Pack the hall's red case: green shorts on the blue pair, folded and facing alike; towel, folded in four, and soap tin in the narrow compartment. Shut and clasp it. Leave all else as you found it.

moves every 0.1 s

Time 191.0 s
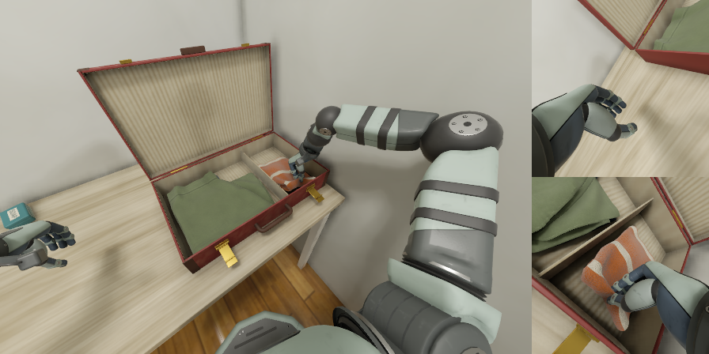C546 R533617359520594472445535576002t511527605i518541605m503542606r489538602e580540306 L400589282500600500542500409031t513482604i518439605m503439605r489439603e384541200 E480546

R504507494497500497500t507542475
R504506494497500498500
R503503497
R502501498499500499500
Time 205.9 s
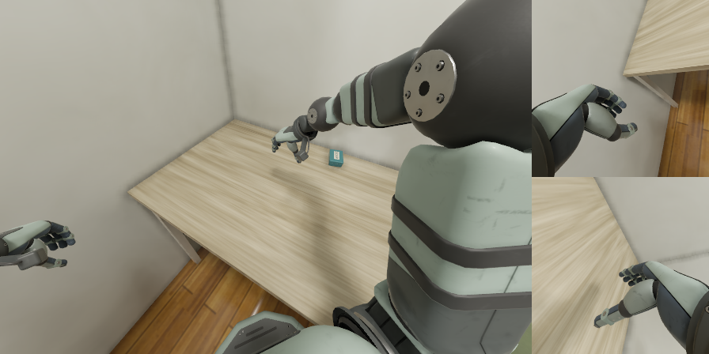C546 R519586357516597520422500563078t512494605i518585605m503584605r489585603e536506273 L400589282500600500542500409031t513482604i518439605m503439605r489439603e384541200 E480546

R535508518502494499500
R544511523502493499500
R545510523503493499500
R544509523503492499500
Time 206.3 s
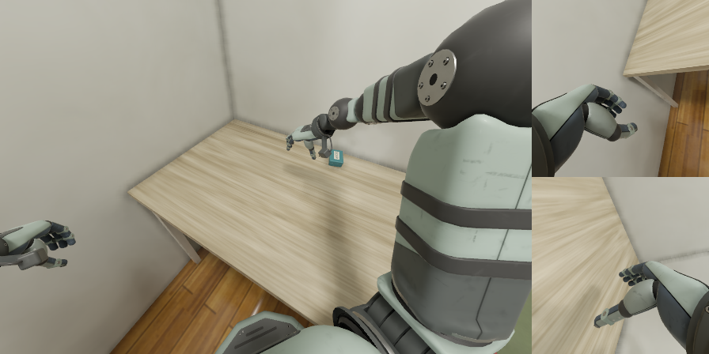C546 R534589366515596524417500555078t512494605i518585605m503584605r489585603e547509283 L400588282500600500542500409031t513482604i518439605m503439605r489439603e384541200 E480546

R543509522503492499500
R543509522502493499500
R543509522503493499500
R543509523503493499500
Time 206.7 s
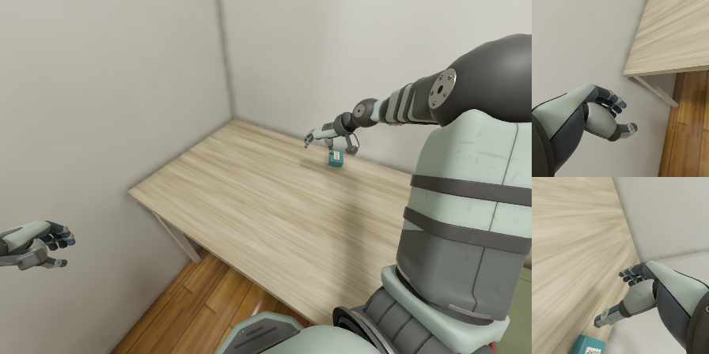C546 R552593375514595529411500545078t512494605i518585605m503584605r489585603e561516293 L400588282500600500542500409031t513482604i518439605m503439605r489439603e384541200 E480546

R542510522503493499500
R537514520502493499500
R530518518502493500500
R526520518502494500500
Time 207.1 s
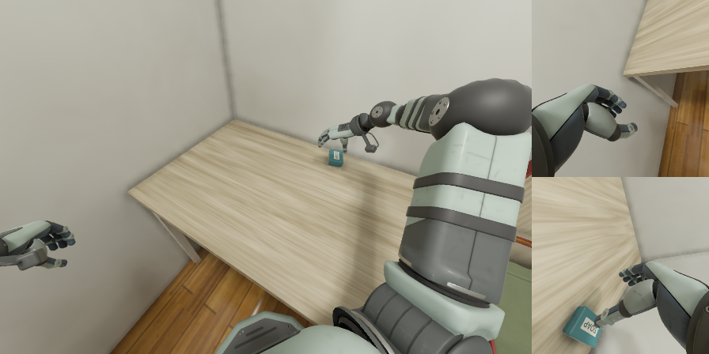C546 R567599384512594532407500536078t512494605i518585605m503584605r489585603e573528301 L400588282500600500542500409031t513482604i518439605m503439605r489439603e384541200 E480546

R526520518502494500500
R526520517502494499500
R526519516503494499500
R517511510
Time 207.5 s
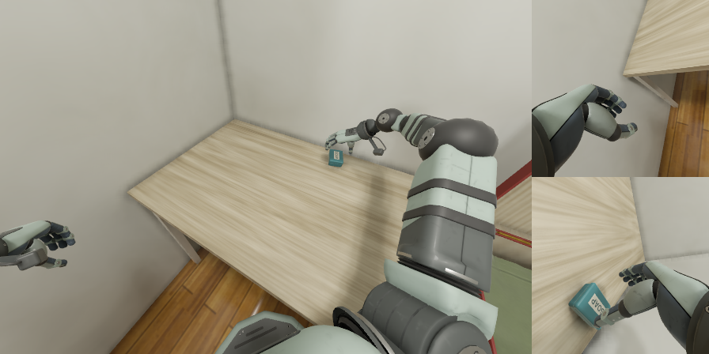C546 R578608391510593535404500527078t512494605i518585605m503584605r489585603e583546307 L400588282500600500542500409031t513482604i518439605m503439605r489439603e384541200 E480546

R507503503
hold
hold
hold
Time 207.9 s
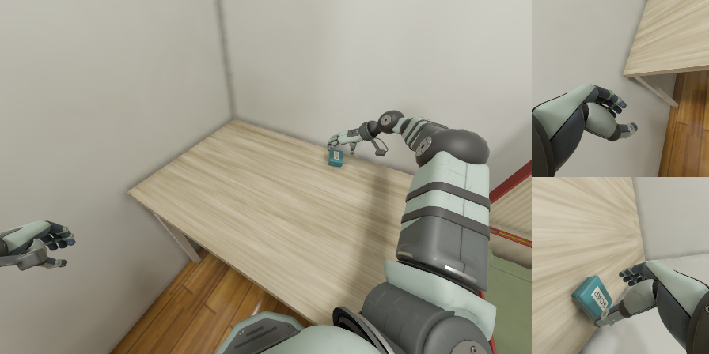C546 R579609392510593536403500526078t512494605i518585605m503584605r489585603e585549308 L400588282500600500542500409031t513482604i518439605m503439605r489439603e384541200 E480546

hold
R499499499
R498499498
hold
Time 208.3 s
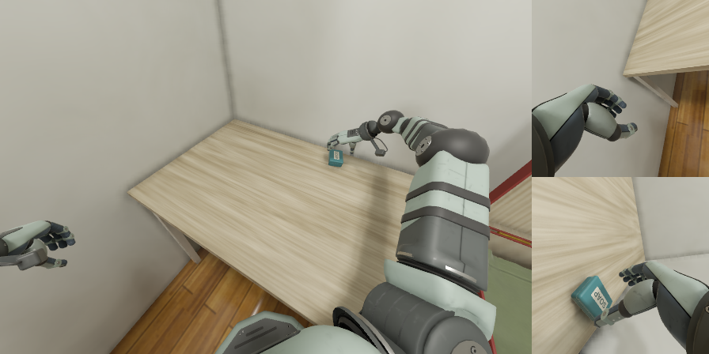C546 R579609392510593536403500526078t512494605i518585605m503584605r489585603e584548308 L400588282500600500542500409031t513482604i518439605m503439605r489439603e384541200 E480546

hold
hold
R500506503499499500500
R501514507498499500500
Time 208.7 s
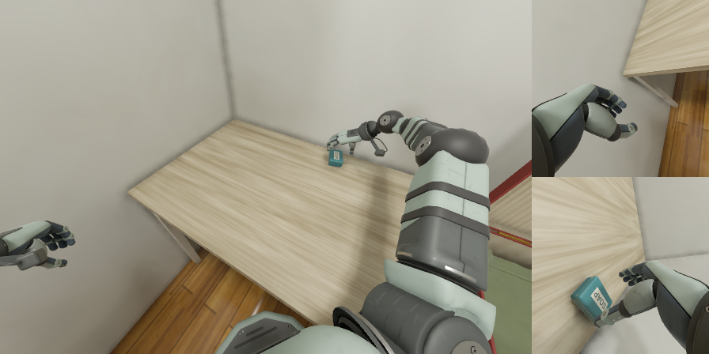C546 R579610393509593536403500525078t512494605i518585605m503584605r489585603e584550308 L400588282500600500542500409031t513482604i518439605m503439605r489439603e384541200 E480546

R503519510497499501500
R503518509
R503515505499500500500
R501511502
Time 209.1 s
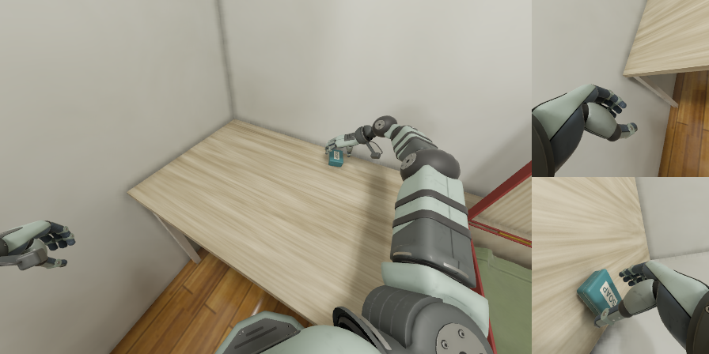C546 R580618396508594533403500525078t512494605i518585605m503584605r489585603e586563311 L400588282500600500542500409031t513482604i518439605m503439605r489439603e384541200 E480546

R500510501
R500511501
R500511501
R500510500
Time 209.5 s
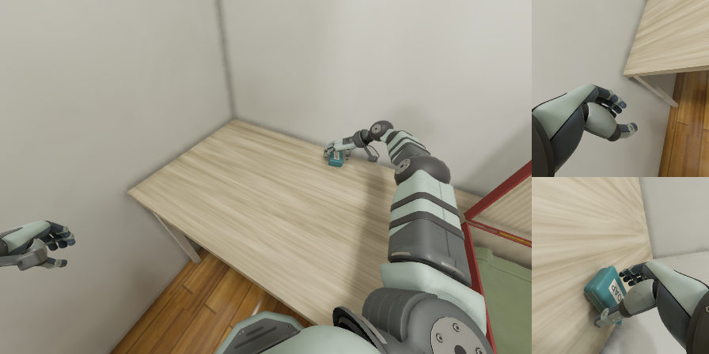C546 R580623397508594533403500525078t512494605i518585605m503584605r489585603e586567312 L400588282500600500542500409031t513482604i518439605m503439605r489439603e384541200 E480546

R500506500
hold
R500499498
hold
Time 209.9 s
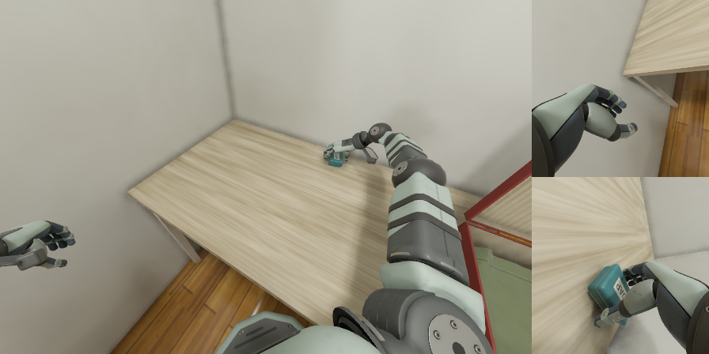C546 R580624398508594533403500525078t512494605i518585605m503584605r489585603e585569312 L400588282500600500542500409031t513482604i518439605m503439605r489439603e384541200 E480546

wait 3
Rt500503500i500496500m500497500r500498500
Rt500504500i500495500m500495500r500496500
Rt500504500i500495500
Rt500503500i500496500m500495500r500496500
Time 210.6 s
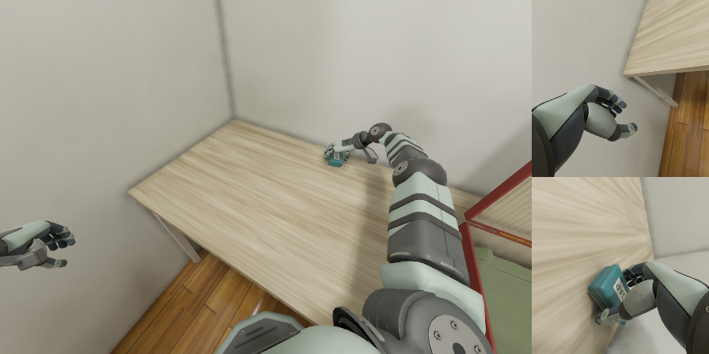C546 R580624398508594533403500525070t513498605i518580605m503580605r489582603e585569312 L400588282500600500542500409031t513482604i518439605m503439605r489439603e384541200 E480546

Rt500504500i500495500m500495500r500496500
Rt500504500i500495500m500495500
Ri500495500m500495500r500496500
Rt500503500i500495500m500495500r500496500
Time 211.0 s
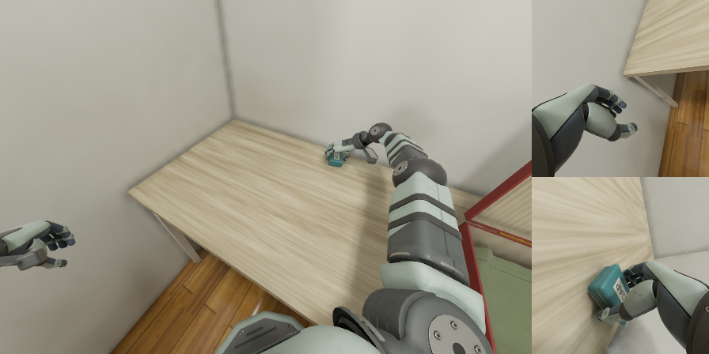C546 R580624398508594533403500525061t513502605i518575605m504576605r489578603e585569312 L400588282500600500542500409031t513482604i518439605m503439605r489439603e384541200 E480546

Rt500503500i500495500m500495500r500496500
Rt500503500i500495500m500495500r500496500
Rt500499500i500495500m500498500r500496500
Rt500505500i500498500r500493500
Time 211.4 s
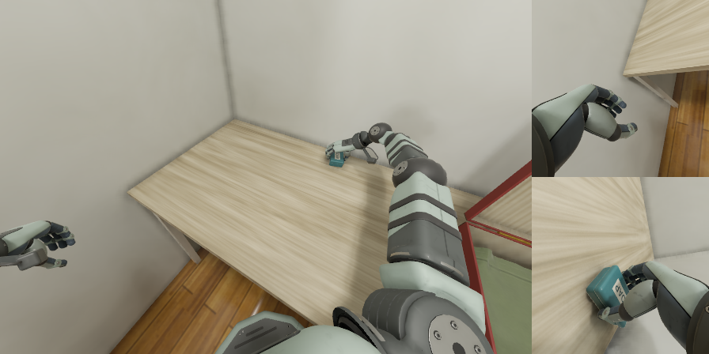C546 R580624398508594533403500525055t513503605i518570605m504571606r489573603e585569312 L400588282500600500542500409031t513482604i518439605m503439605r489439603e384541200 E480546

Rt500513500i500495500m500498499r500493500
Rt501520499i500493499m500496499
Rr500498499
Rt500519498i500490499m500494499
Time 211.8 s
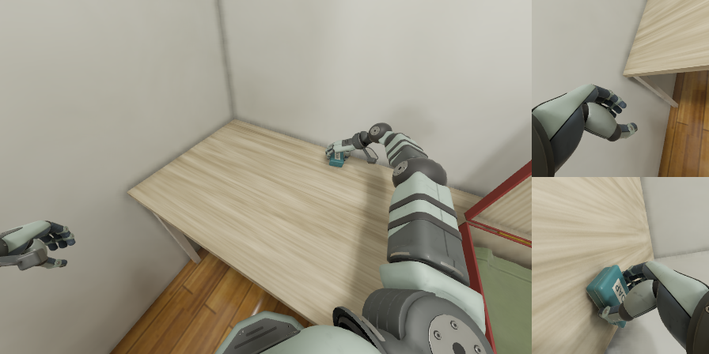C546 R580624398508594533403500525053t513505605i518570605m504571605r489570602e585569312 L400588282500600500542500409031t513482604i518439605m503439605r489439603e384541200 E480546

hold
hold
Rr501497500
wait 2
R499498498
hold
Rt499517499
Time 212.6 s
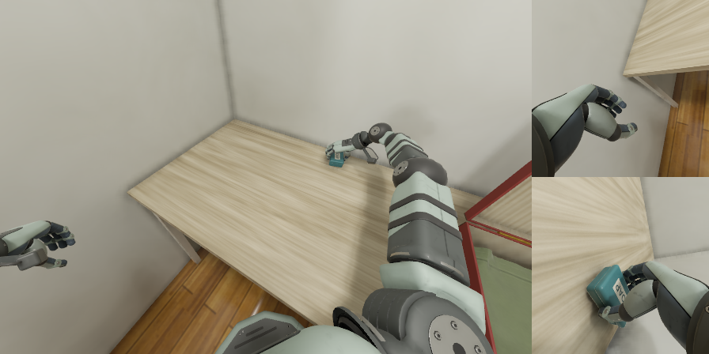C546 R580624398508594533403500525052t513505604i518569605m503570605r490571602e585568312 L400588282500600500542500409031t513482604i518439605m503439605r489439603e384541200 E480546

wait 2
R498491498
R498484497
R498479496
R498479496
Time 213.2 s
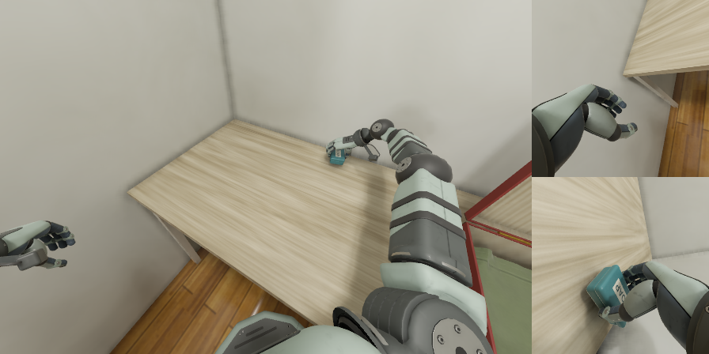C546 R580621397508594533403500525052t513505604i518569605m503570605r490571602e586565311 L400588282500600500542500409031t513482604i518439605m503439605r489439603e384541200 E480546

R497480496
R495481495
R489483490500501500500
R484483484500504500500
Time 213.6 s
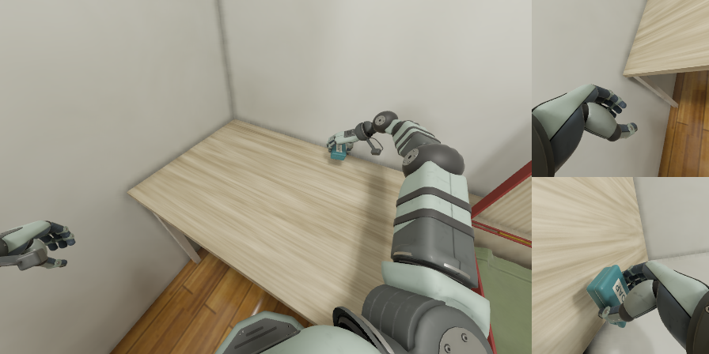C546 R577612395509594533403500525052t513505604i518569605m503570605r490571602e584556310 L400588282500600500542500409031t513482604i518439605m503439605r489439603e384541200 E480546

R481481479500506500500
R479479476500507500500e477446485
R478480474500507500500
R478480474499507500500
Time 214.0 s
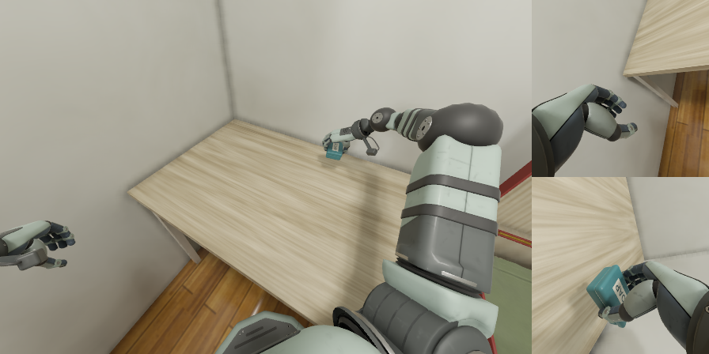C546 R570604387512594533406500534052t513505604i518569605m503570605r490571602e575534304 L400588282500600500542500409031t513482604i518439605m503439605r489439603e384541200 E480546

R475482474499508500500
R469486473499509500500
R464489471499510500500
R463490470499510500500
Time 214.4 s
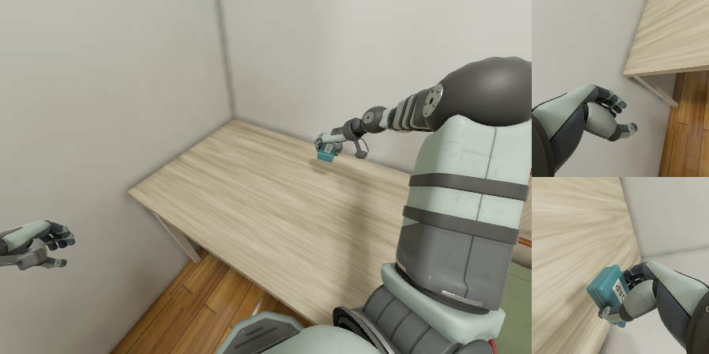C546 R558598376516594531411500546052t513505604i518569605m503570605r490571602e562519295 L400588282500600500542500409031t513482604i518439605m503439605r489439603e384541200 E480546

R463490471499510499500
R464490471499510499500t498518499r500497500
R463490471499510500500
R464490472500510500500
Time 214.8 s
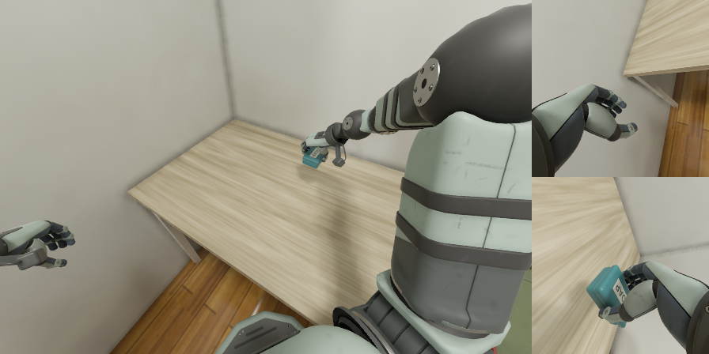C546 R545595366520594528418500557052t512505604i518569605m503570605r490571602e546509284 L400588282500600500542500409031t513482604i518439605m503439605r489439603e384541200 E480546

R464490472500510500500
R465489472499510500500
R473492478499508500500e476494472
R487496489e490497486
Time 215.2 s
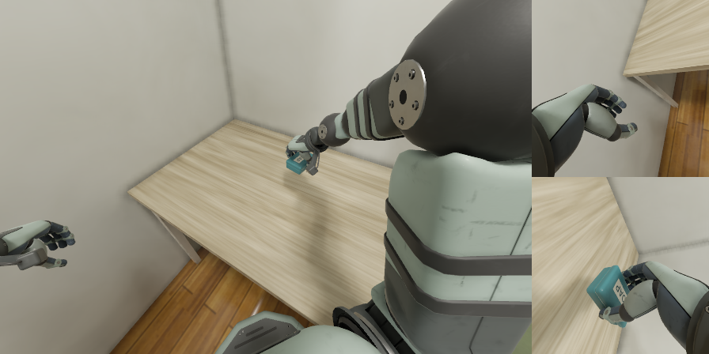C546 R529590355524594524428500570052t512505605i518569605m503570605r490571602e532506270 L400588282500600500542500409031t513482604i518439605m503439605r489439603e385541201 E480546

R498499497t501518499e499499497
R502500500e500500501
Re500500501
hold
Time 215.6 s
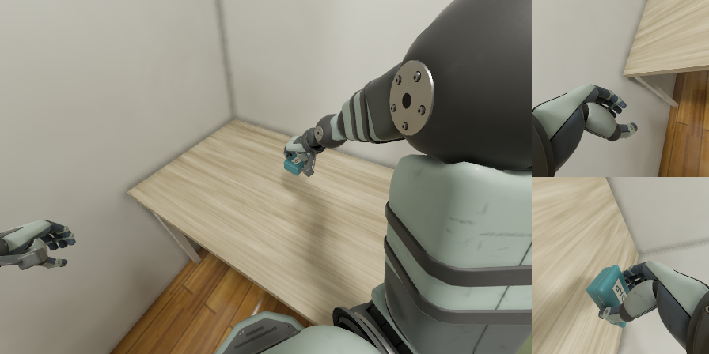C546 R528590354524594524429500570052t512505605i518569605m503570605r490571602e531506269 L400588282500600500542500409031t513482604i518439605m503439605r489439603e384541200 E480546

hold
B498499497
B493495486
B486489471
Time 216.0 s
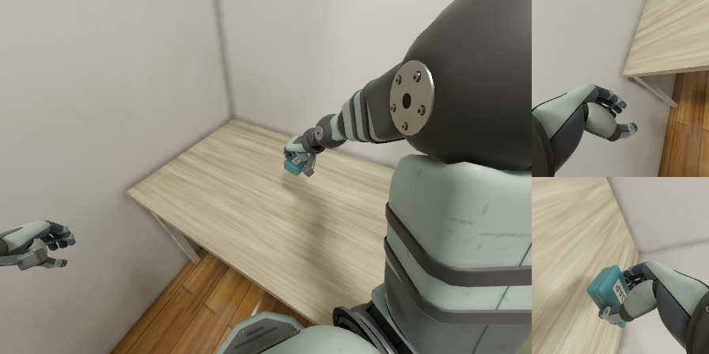C546 R528590354524594524429501570052t512505605i518569605m503570605r490571602e533505269 L401589282500600500542500409031t513482604i518439605m503439605r489439603e385541200 E480546

B479483455
B472478443
B467475434
R501499499501500500500 B464473428
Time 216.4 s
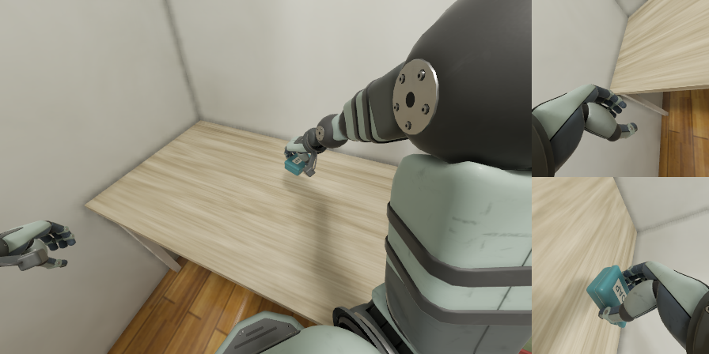C546 R528590354524594524429500570052t512505605i518569605m503570605r490571602e532505269 L401588282500600500541500409031t513482604i518439605m503439605r489439603e385541200 E480546

B463473425
B463473426
B466475431
B470478439
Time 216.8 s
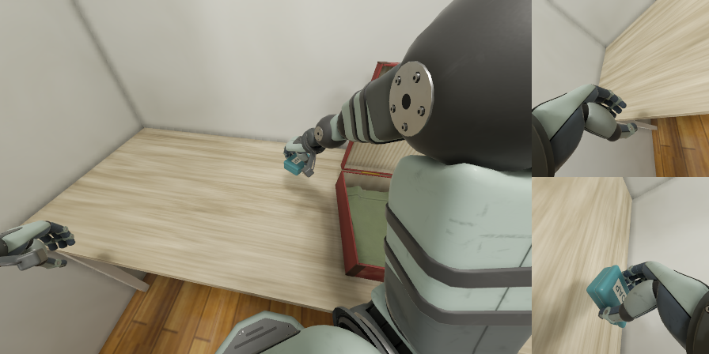C546 R528590354524594525429500570052t512505605i518569605m503570605r490571602e531506269 L400588282500600500542500409031t513482604i518439605m503439605r489439603e384541200 E480546

B476482450
B483487464
R498499499 B490492479
B496496490
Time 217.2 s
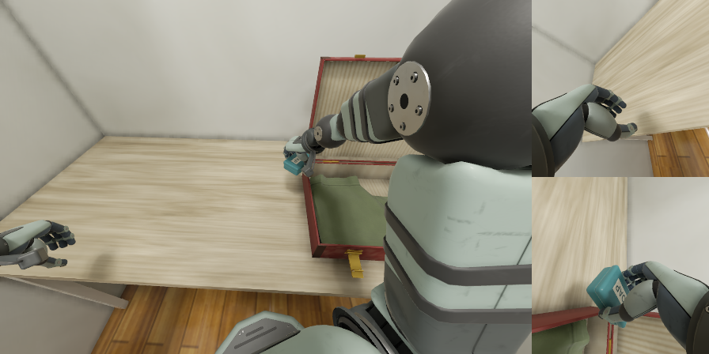C546 R527590354524594525429500570052t512505605i518569605m503570605r490571602e530506270 L400588282500600500542500409031t513482604i518439605m503439605r489439603e383541201 E480546

B498492487
B496483474
B492472457
B488463444
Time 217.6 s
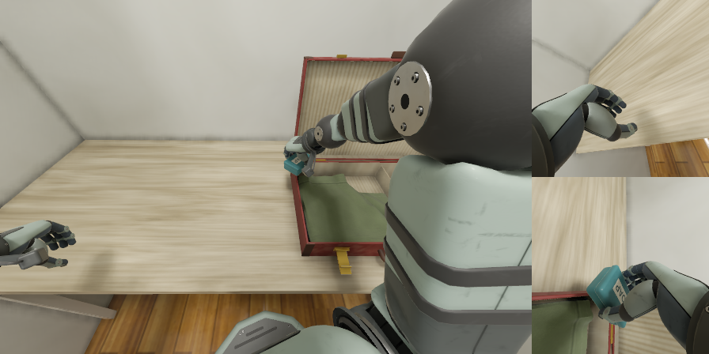C546 R529590354525594525429501570052t512505605i518569605m503570605r490571602e534506270 L401589282501600500541500409031t513482604i518439605m503439605r489439603e387541201 E480546

Rt502518499i499491499r500497500 B486456434
B484453428
B484452425
B484453426
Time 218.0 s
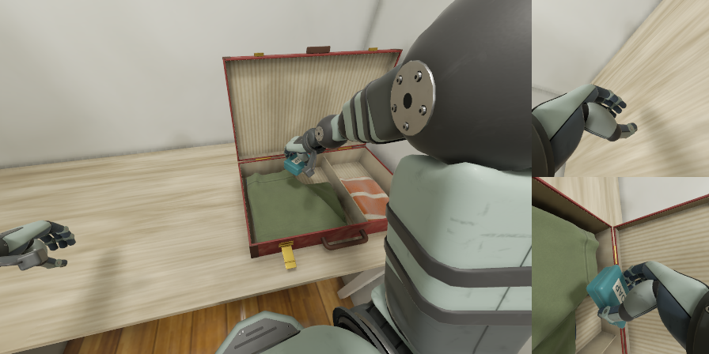C546 R528590354524594525429500570052t514505605i517569605m503570605r489570602e531505269 L400588282500600500542500409031t513482604i518439605m503439605r489439603e384541200 E480546

B485456431
Rt499518499m501495500 B487462439
B490469451
B493478465
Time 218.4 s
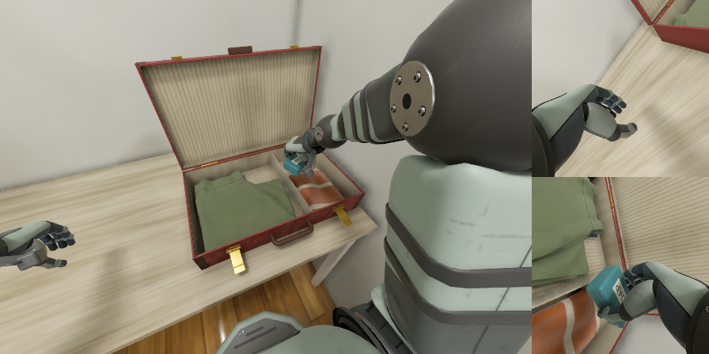C546 R527590354524594525429500570052t514505605i517569605m504570605r489570602e530505269 L400588282500600500542500409031t513482604i518439605m503439605r489439603e383541200 E480546

B497487481
hold
hold
hold
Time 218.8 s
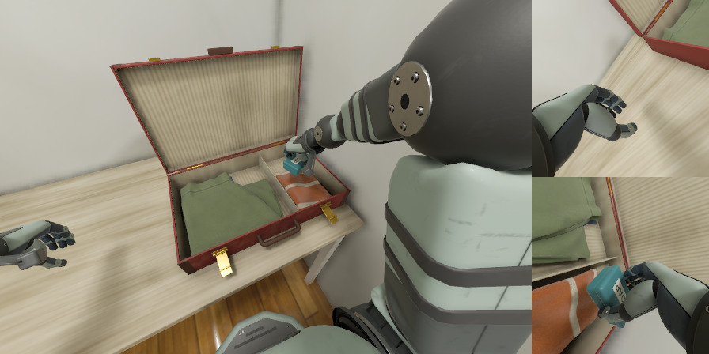C546 R527590354524594525429500570052t514505605i517569605m504570605r489570602e531506269 L400589282500600500542500409031t513482604i518439605m503439605r489439603e384541200 E480546

Rt498518498
hold
hold
hold
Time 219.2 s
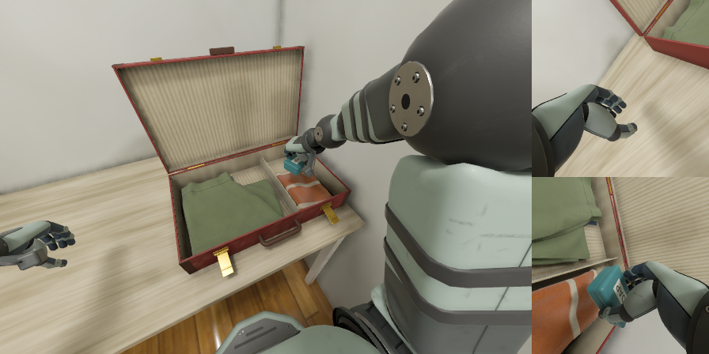C546 R528590354524594525429500570052t513505604i517569605m504570606r489570602e531506269 L400588282500600500542500409031t513482604i518439605m503439605r489439603e384541200 E480546

hold
R498504516500506500500
R495509533500512500500
R493513542500514500500
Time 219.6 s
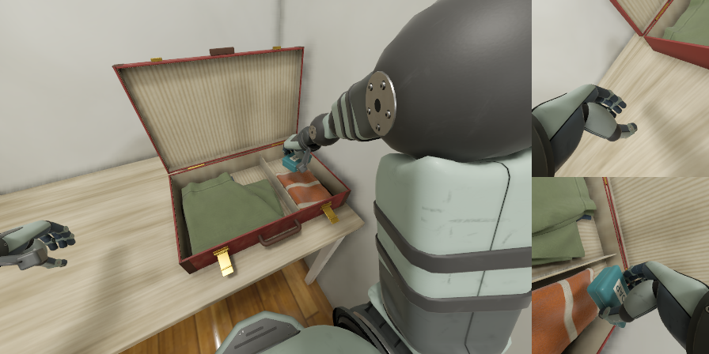C546 R526592361526594523434500575052t512505604i517569605m504570606r489570602e529508275 L400588282500600500542500409031t513482604i518439605m503439605r489439603e384541201 E480546

R493512542500514500500
R494511541500514500500
R495512539500514500500
R496517531500511500500
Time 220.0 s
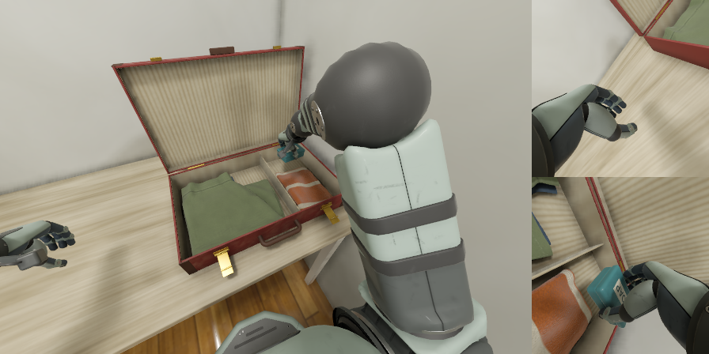C546 R523598377530594516451501587052t512505604i517569605m504570606r489570602e524517287 L400589282500600500542500409031t513482604i518439605m503439605r489439603e384541200 E480546

R497523522501506500500
R497525516501504500500
R498525514501503500500
R499524510
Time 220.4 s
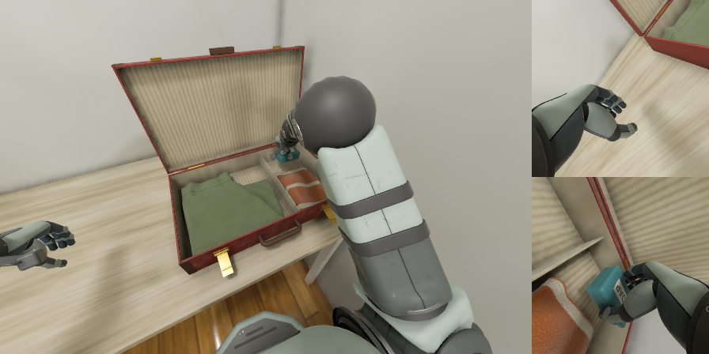C546 R522608385531594515457500590052t512505604i517569605m504570606r489570602e522525296 L400588282500600500542500409031t513482604i518439605m503439605r489439603e384541200 E480546

R501524505500501500500
R501523502
R501522501
R501517500
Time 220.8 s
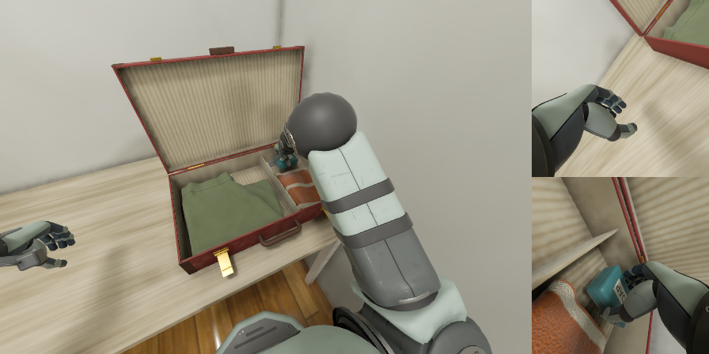C546 R521618387531594514458500591052t512505604i517569605m504570606r489570602e521531300 L400588282500600500542500409031t513482604i518439605m503439605r489439603e384541200 E480546

R501511499t500518499m500495499
R501507499
R501506499
R501504499t501520499i500489499m500493499
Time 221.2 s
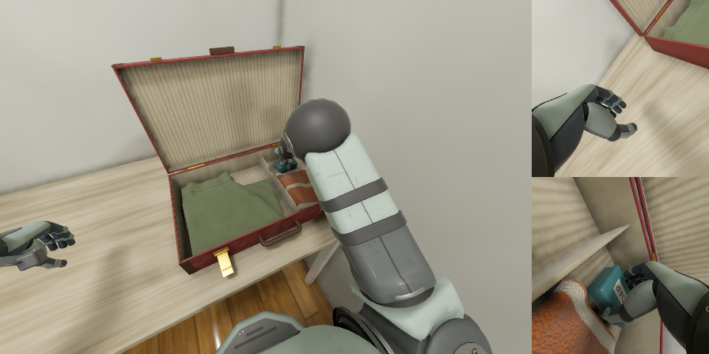C546 R521622387531594514458500591052t512505604i517569605m504570605r489570602e521533302 L400588282500600500542500409031t513482604i518439605m503439605r489439603e384541200 E480546

hold
hold
R501501499
R501502499
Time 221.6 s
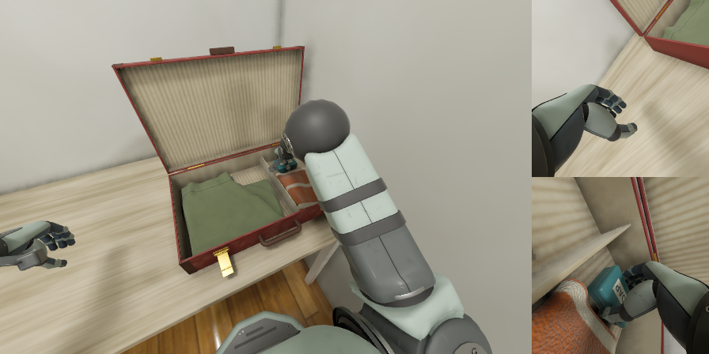C546 R521623387531594515458500591052t513505605i517569605m504570605r489570602e521534302 L400589282500600500542500409031t513482604i518439605m503439605r489439603e384541200 E480546

hold
hold
R501502499t501519498m500493499
Rt501514500i500494500m500497500r501500500
Rt500504500i500503500m500503500r500505500
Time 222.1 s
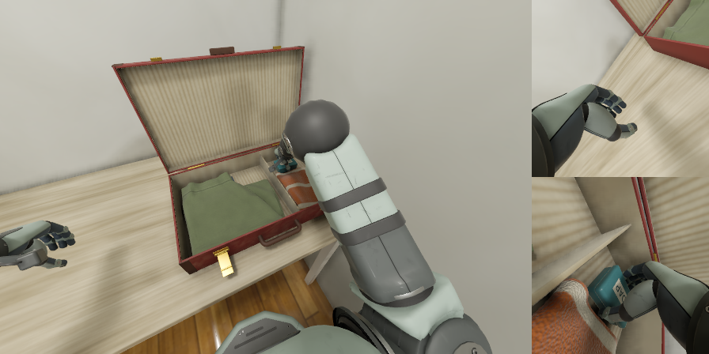C546 R521623387531594515458500591053t513505605i517569605m504570605r490571602e520534302 L400589282500600500542500409031t513482604i518439605m503439605r489439603e384541200 E480546

Rt500497500i500509500m500508500r500508500
Rt500496500i500509500m500508500r500508500
R501500500t500495500i500508500m500506500r500504500
Rt500497500i500503500m500502500
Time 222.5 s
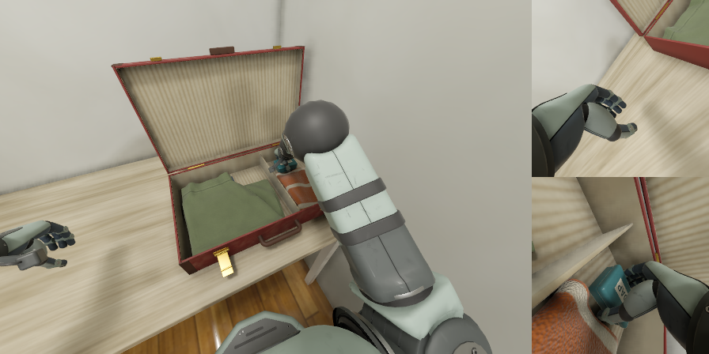C546 R521623387531594514458500591065t513501605i518579605m504578605r490578602e520534302 L400589282500600500542500409031t513482604i518439605m503439605r489439603e384541200 E480546

hold
Ri500499500
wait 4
R502500500
hold
R502500500
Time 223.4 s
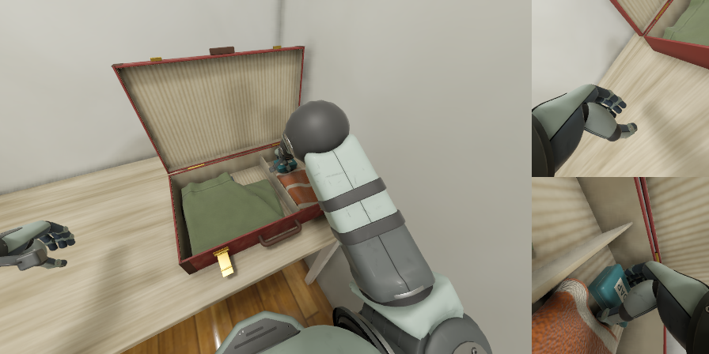C546 R522623387531594514458500591066t513500605i517578605m504578605r490578602e521534303 L400589282500600500542500409031t513482604i518439605m503439605r489439603e384541200 E480546

hold
hold
R501492499
R500485499
R499480499
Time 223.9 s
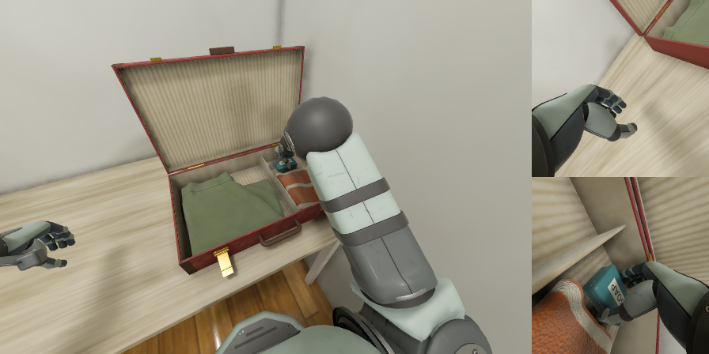C546 R522621387531594514458500591066t513500605i517578605m504578605r490578602e521533301 L400589282500600500542500409031t513482604i518439605m503439605r489439603e384541200 E480546

R499479499
R498476497500500502500
R497472495499500503500
R497470493498500504500
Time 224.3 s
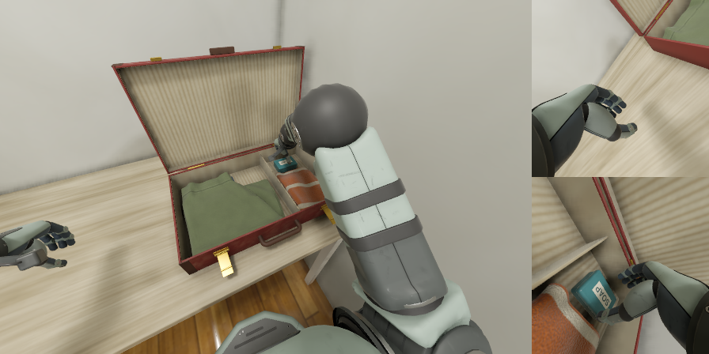C546 R520609386529595513458500591066t513500605i517578605m504578605r490578602e522527298 L400589282500600500542500409031t513482604i518439605m503439605r489439603e384541200 E480546

R496469492499500504500
R489469487500499507500
R482469481500499510500
R478469477501499512500
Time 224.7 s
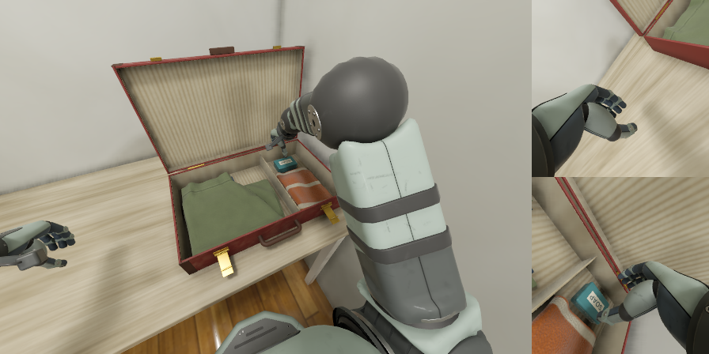C546 R514597380518597513458496590066t513500605i517578605m504578605r490578602e525519290 L400589282500600500542500409031t513482604i518439605m503439605r489439603e384541200 E480546

R477469476501499512500
R478469477501499512500
R478469477501499512500
R478469477501499512500
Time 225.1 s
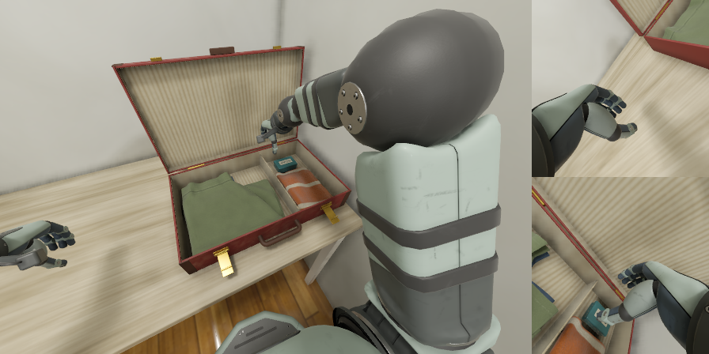C546 R504584371501599516458486590066t513500605i517578605m504578605r490578602e528511280 L400589282500600500542500409031t513482604i518439605m503439605r489439603e384541200 E480546

R480471478501499511500
R488482486500499507500
R496493495
hold
